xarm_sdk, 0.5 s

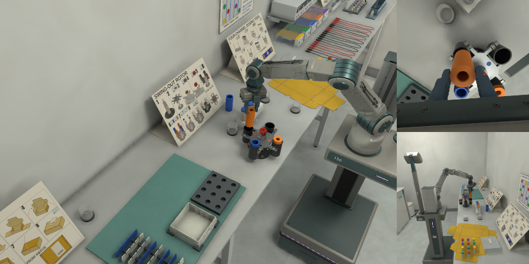R 280 -486 1032, -1 0 -100, -77 64 0, 39. Base. Camera 1440 39 2083, -59 -42 -69, -57 82 -1
arm.set_servo_cartesian([280.0, -486.4, 1031.8, 179.8, -0.4, -129.8])
arm.set_gripper_position(304)
base.move(0.0, 0.0, 0.0)

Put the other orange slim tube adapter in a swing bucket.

arm.set_servo_cartesian([285.6, -485.4, 1001.6, 180.2, -1.0, -129.8])
arm.set_gripper_position(258)
